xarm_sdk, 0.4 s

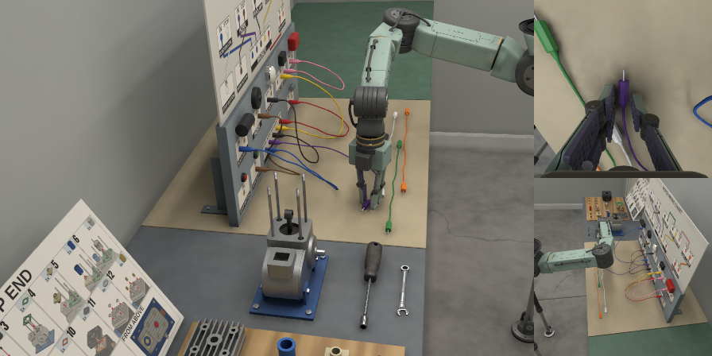R 615 297 20, 1 0 -100, 95 -32 1, 19. Base. Camera 513 1501 812, 24 -82 -52, -97 -23 -8
arm.set_servo_cartesian([614.9, 296.5, 19.8, 179.7, -0.2, 71.6])
arm.set_gripper_position(137)
base.move(0.0, 0.0, 0.0)

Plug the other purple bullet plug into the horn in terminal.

arm.set_servo_cartesian([614.1, 295.8, 19.8, 179.9, 0.2, 71.1])
arm.set_gripper_position(2)
base.move(0.3, 0.0, 0.0)
